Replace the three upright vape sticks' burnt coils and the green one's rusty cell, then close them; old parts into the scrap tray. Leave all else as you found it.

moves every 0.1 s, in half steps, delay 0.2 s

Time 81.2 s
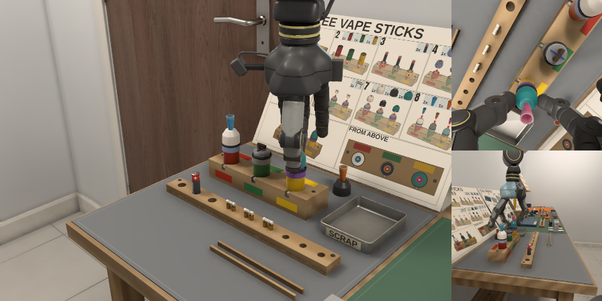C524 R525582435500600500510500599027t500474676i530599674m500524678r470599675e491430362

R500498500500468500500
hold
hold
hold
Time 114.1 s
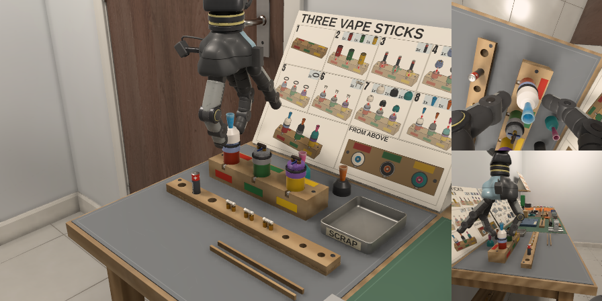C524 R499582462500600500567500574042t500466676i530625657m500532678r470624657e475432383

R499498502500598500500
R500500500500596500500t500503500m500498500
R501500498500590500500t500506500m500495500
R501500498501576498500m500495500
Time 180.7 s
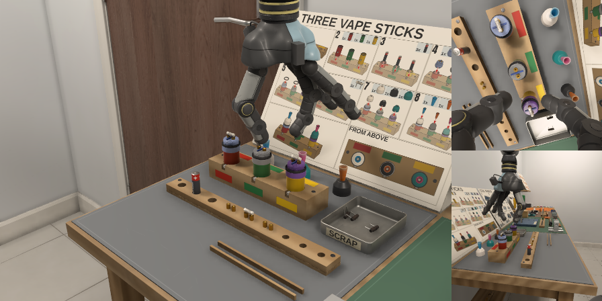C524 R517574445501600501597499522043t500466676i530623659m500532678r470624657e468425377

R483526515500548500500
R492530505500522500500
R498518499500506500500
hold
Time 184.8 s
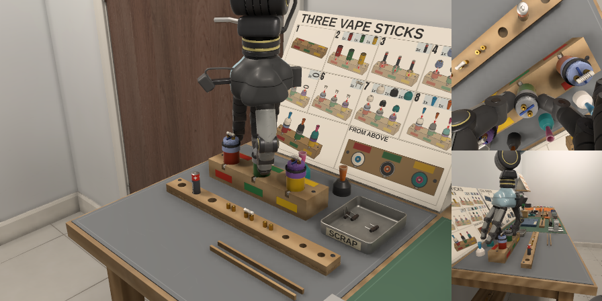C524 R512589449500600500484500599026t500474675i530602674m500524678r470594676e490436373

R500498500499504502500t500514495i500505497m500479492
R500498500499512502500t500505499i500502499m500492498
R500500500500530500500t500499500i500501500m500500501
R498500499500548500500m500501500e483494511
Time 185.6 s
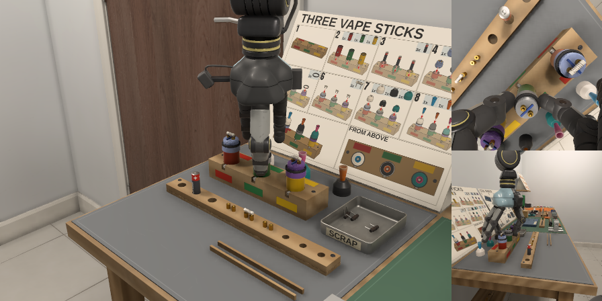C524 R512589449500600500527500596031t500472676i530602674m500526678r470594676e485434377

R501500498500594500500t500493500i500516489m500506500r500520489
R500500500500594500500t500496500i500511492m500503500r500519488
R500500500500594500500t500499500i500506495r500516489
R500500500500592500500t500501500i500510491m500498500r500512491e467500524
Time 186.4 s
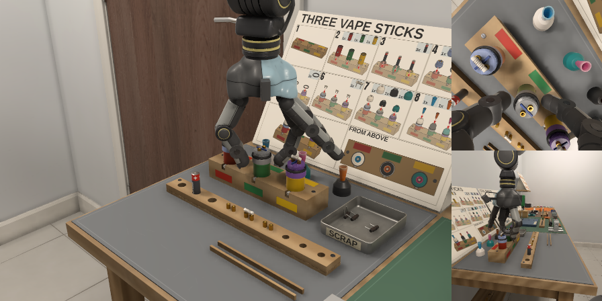C524 R512589449500600501600500491038t500468675i530623658m500529678r470623658e469432387

R501500498500502500500t500499500m500498499
R500500500498482499500t500502499i500498502m500493498r500500499
R500500500498458499500t500506498i500494505m500489496r500496503
R500500500500436500500t500508497i500493506m500488496r500493506
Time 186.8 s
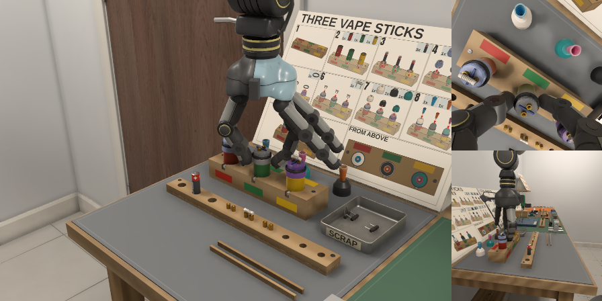C524 R512589449500600500598500478031t500471676i530624657m500525678r470623659e468433388

R501500498500420500500i500492506m500488496r500493505
R500500500500410500500t500508498i500492506r500494504
R498500499500404500500i500492506r500495503
R498498499500404500500i500492505r500492505
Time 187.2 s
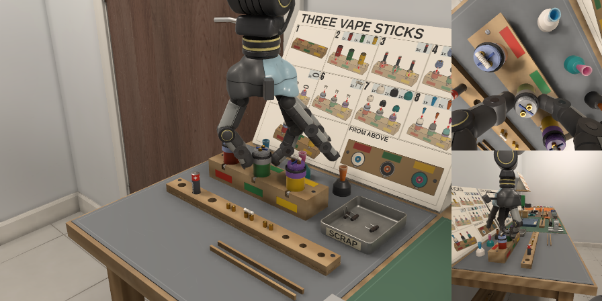C524 R512589449500600500596500529029t500472675i530616664m500524678r470613667e475433384

R500498500500406500500t500507498i500492505r500492505
R500500500499406502500i500492505r500492505
R501500498499406502500i500492505
R500500500500408500500i500492504r500497502
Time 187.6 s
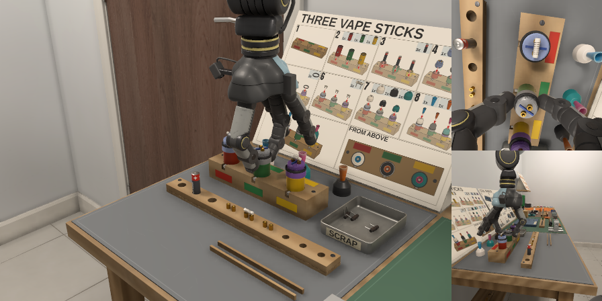C524 R512589449501600500552500586028t500473675i530607670m500524678r470605672e483434378

R500498500500422500500
R500498500500444500500t500505499m500491498r500499500e532508478
R500500500502474501500t500502499i500502499m500497499r500500499
R501500498502500501500t500499500i500504498m500501500r500501499
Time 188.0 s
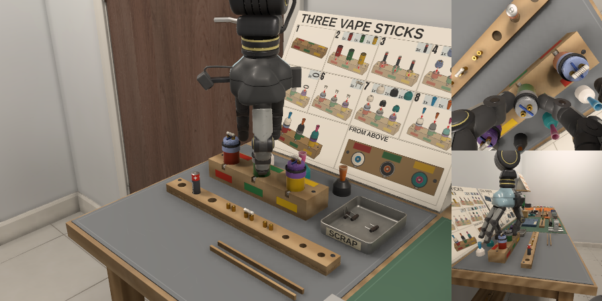C524 R512589449500600500491500600028t500473675i530598675m500524678r470601674e490436373

R500500500499528502500
R500500500499550502500t500499500r500501500
R500500500500572500500t500499500i500501500m500501500
R499500497500588500500t500497500m500503500
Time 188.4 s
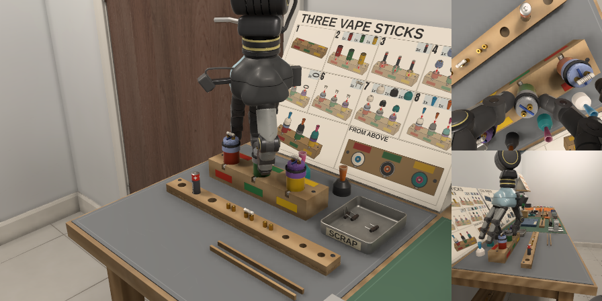C524 R512589449500600500498500600032t500471675i530601673m500526678r470601673e489435374

R498500499500594500500t500496500m500504500
R500498500500594500500t500497500
R500498500500594500500i500510494m500503500r500510494
R500500500500594500500t500499500i500515490r500514491
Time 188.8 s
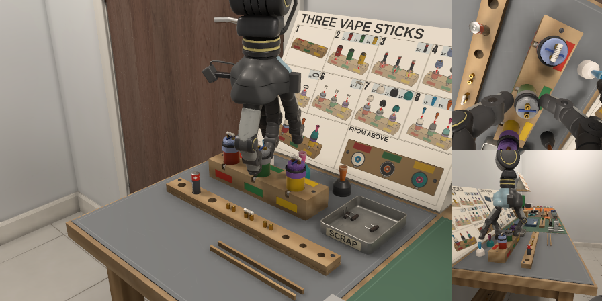C524 R512589449500600500560500580037t500468676i530602673m500529678r470602674e481433379

R500500500500594500500t500499500i500515489r500513491
R500500500500592500500t500501500i500515488m500498500r500515488
R500500500498580499500t500504500m500495500
R500500500498566499500
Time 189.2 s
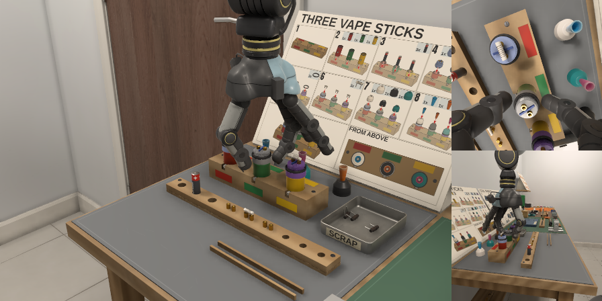C524 R512589449500600501598500520041t500467676i530616664m500531678r470615665e472432385

R500500500500544500500t500504500m500495500
R501498498500524500500t500504500m500495500
R501498498500502500500t500504500m500495500r500501499
R500500500500484500500t500501500m500498499
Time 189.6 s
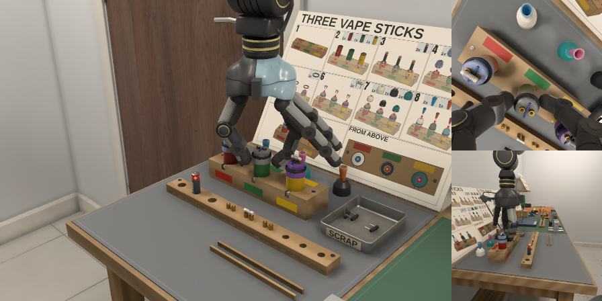C524 R512589449500600500597500477032t500471676i530624657m500526678r470624658e468433388

R500500500500458500500t500503499i500497503m500493498r500497502
R500500500500434500500t500506498i500494505m500489496r500493506
R500500500500418500500t500507498i500493506m500488496r500493506
R500500500500410500500t500508498i500492506m500487496r500492506
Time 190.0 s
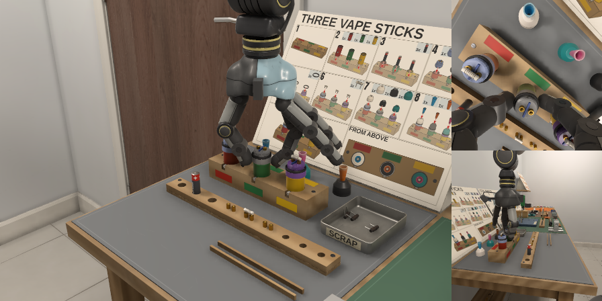C524 R512589449500600500600500497029t500472676i530623658m500525678r470623659e471432386

R500498500500406500500i500492506r500492506e544502470
R498498499500406500500i500492506r500492506
R501500498502406501500i500492505r500492505
R500500500500406500500i500492505r500492505
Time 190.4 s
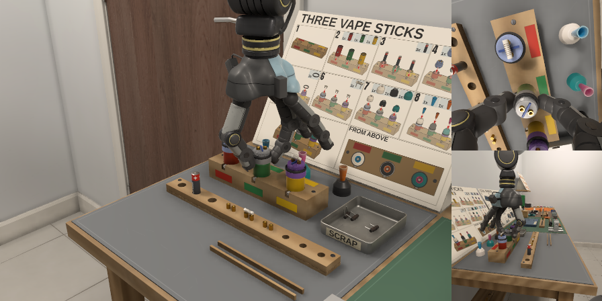C524 R512589449500600500579500562028t500473676i530614666m500524678r470613666e479433381

R500498500500406500500i500492505r500492505
R498498499500408500500i500492505r500492505
R500498500500422500500i500492504r500493504
R500498500500442500500
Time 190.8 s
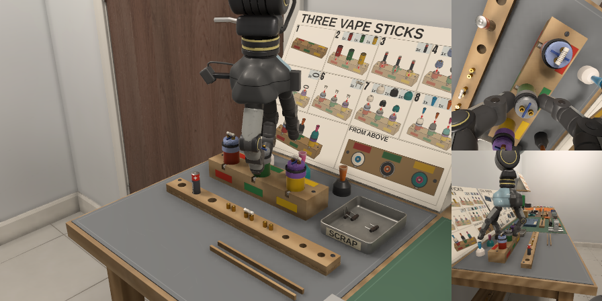C524 R512589449500600500518500598028t500473676i530604672m500524678r470604672e487435375

R500500500499468502500i500495502
hold
hold
hold
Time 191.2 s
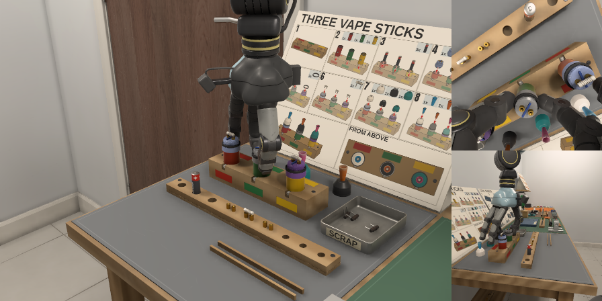C524 R512589449500600500482500598028t500473676i530597675m500524678r470598675e491436373

R498498499501504498500t500504499m500494498r500499500
R499498497501512498500t500501500i500501500m500499500r500501500
R499498497500530500500t500499500m500501500r500501500
R500500500499548502500t500499500
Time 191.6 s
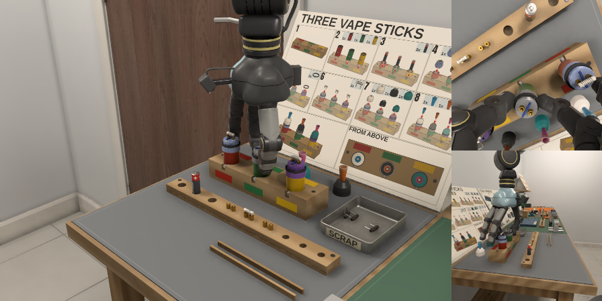C524 R512589449500600500484500599029t500473676i530596676m500524678r470597675e490435373

R500500500500570500500t500498500i500499500m500500499r500499500
R500500500500588500500i500499500
R500498500500594500500t500495500i500501499m500505500r500501499
R500500500500594500500i500515492m500506500r500514492
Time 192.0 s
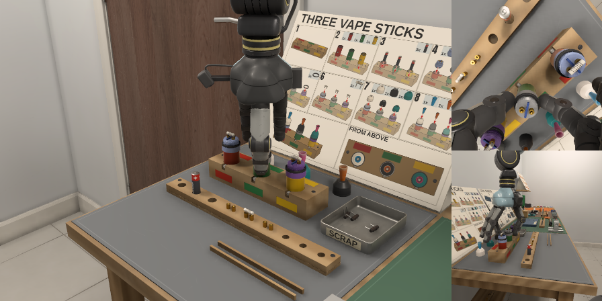C524 R512589449500600500527500596032t500471676i530596676m500526678r470598675e484434377

R500500500500594500500i500520488r500516490
R500500500500594500500i500519488m500502500r500516489e466496521
R501500498500594500500i500514490r500513490
R501500498500592500500t500502500i500511491m500498500r500512491
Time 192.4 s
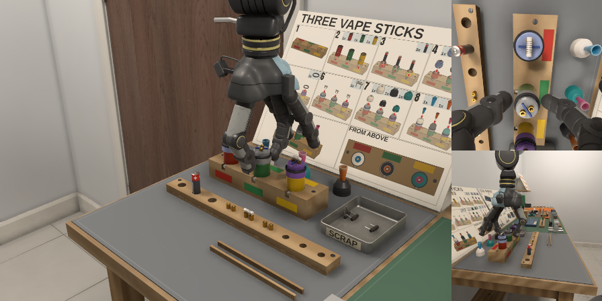C524 R512589449500600500584500554042t500467676i530611667m500532678r470611668e476433383

R498498499500582500500t500505500m500495500
R500498500501566498500i500504497m500492500
R500500500501544498500t500505500m500495500
R499500502500524500500t500505500m500495500
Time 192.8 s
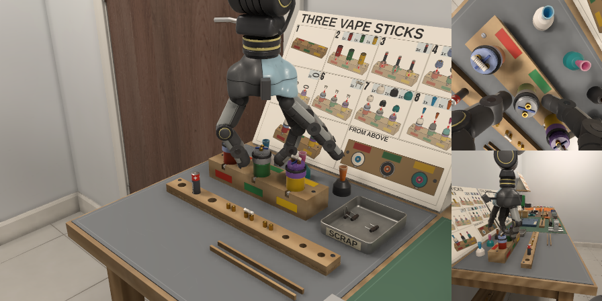C524 R512589449500600500600500491037t500469676i530624657m500529678r470624657e469432387

R500500500500502500500t500502500m500499500
R500500500500484500500t500503499i500499501m500495499r500499501
R500500500500458500500t500506498i500495504m500490497r500495504
R500500500500434500500t500508497i500492507m500487495r500492507
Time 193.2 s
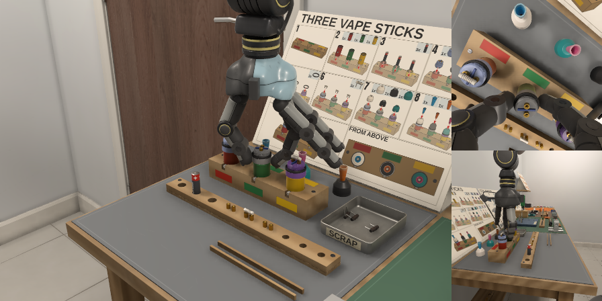C524 R512589449500600500597500478030t500472676i530625657m500526678r470625657e468432388

R501500498500418500500i500493506m500487496r500493506
R500498500500410500500t500508498i500492506m500487496r500492506
R500498500500406500500i500492506r500492506
R500498500500406500500i500492506r500492505
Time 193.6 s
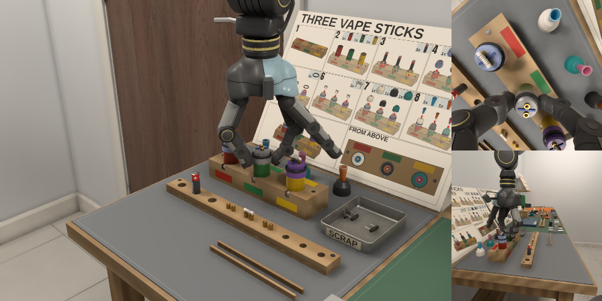C524 R512589449500600500596500529028t500473676i530618663m500524678r470618663e475432383

R500498500500406500500i500492505r500492505
R500500500500406500500i500494504r500493505
R500500500500406500500i500497502r500492505e546510470
R498498499500408500500i500496502r500495503
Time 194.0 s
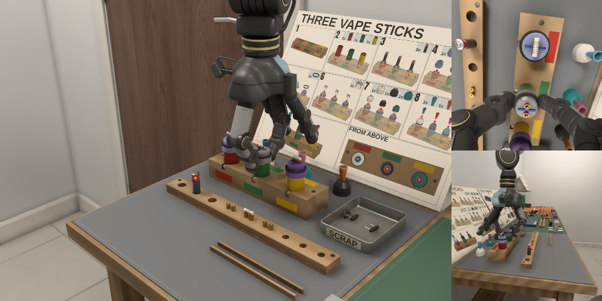C524 R512589449500600500552500585028t500473676i530607671m500524678r470607670e483433378

R500498500500422500500i500498501r500501499
R500498500500442500500t500506498m500490497r500502499
Rt500502499i500502499m500497499r500501500
R498500499500502500500t500499500i500503499m500501500
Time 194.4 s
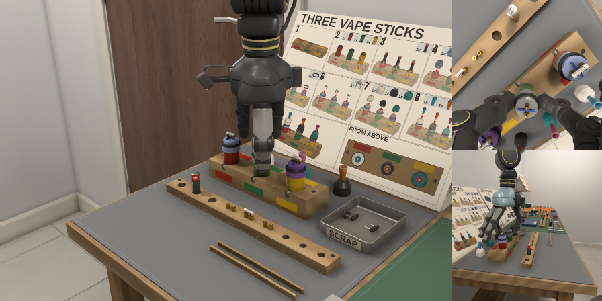C524 R512589449500600500491500600028t500473676i530604673m500524678r470603673e490435373

R498500499500528500500r500498501
R500500500499548502500t500499500m500501500
R501500498499570502500t500499500
R500500500500588500500t500497500m500503500
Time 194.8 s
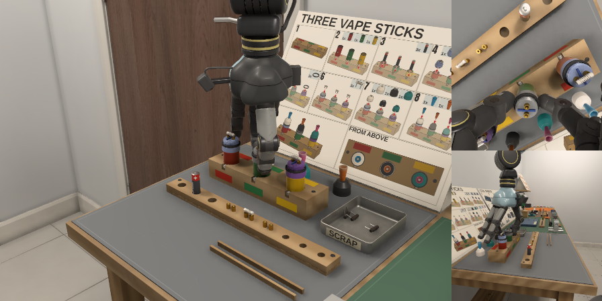C524 R512589449500600500498500600031t500471676i530607671m500526678r470603674e488435374

R498498499500596500500t500495500i500506496m500506500r500508495
R500498500500596500500i500508494r500512492
R501500498500594500500i500508494m500503500r500516488
R500500500500594500500i500505496r500514489
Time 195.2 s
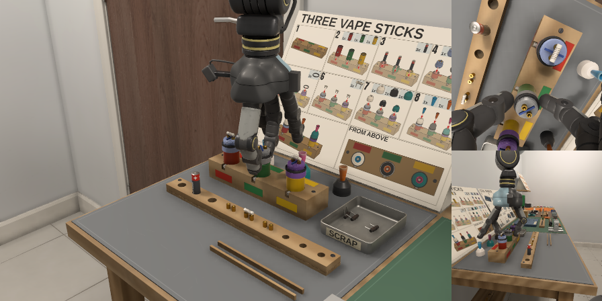C524 R512589449500600500560500580039t500468676i530610669m500530678r470606671e480433380

R500500500500594500500i500513489r500510492
R500500500500592500500t500502500m500498500r500507494e466498521
R500500500500580500500t500506500m500495500
R500498500500566500500m500495500
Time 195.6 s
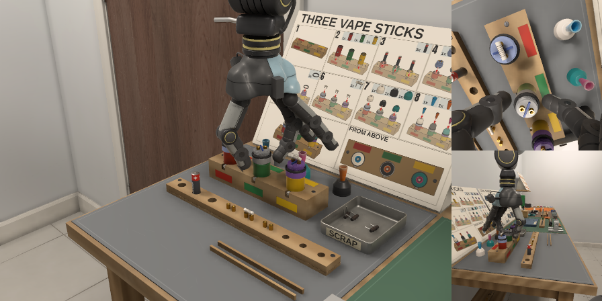C524 R512589449499600500598500520042t500466676i530616665m500532678r470622659e472432385

R500498500500544500500t500506500m500495500
R500500500501522498500t500506500m500495500
R501500498499502497500m500495500
R500500500498484499500t500503499m500496499r500499501
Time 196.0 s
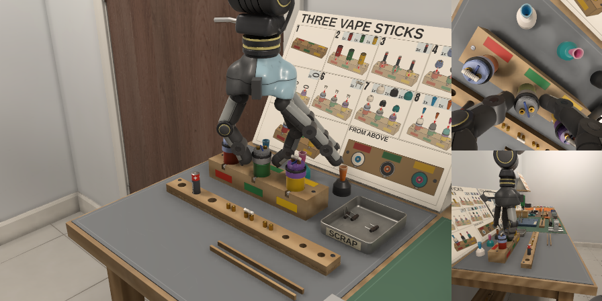C524 R512589449500600500597501476031t500472676i530620661m500526678r470625657e468432388

R500500500500458500500t500506498i500502499m500492497r500494505
R501500498500436500500t500508497i500497502m500487495r500493506
R501500498500420500500i500493505r500492506
R500500500500408500500t500509497i500492506m500487496r500492506
